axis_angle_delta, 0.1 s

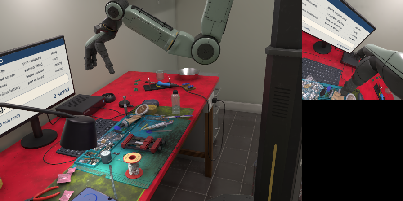R 555 218 1027, 0 0 -100, 100 0 0, 115, tips 19 -13 148, 27 125 149, 5 126 150, -16 126 145. Base. Camera -298 927 1335, 59 -70 -40, -78 -61 -8

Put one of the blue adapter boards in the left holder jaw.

position: -0.1 0.0 0.0; rotation: 0.09 -0.99 -0.06 0.1; thumb: 0.0 0.0 0.0
base: 0.0 0.0 0.0
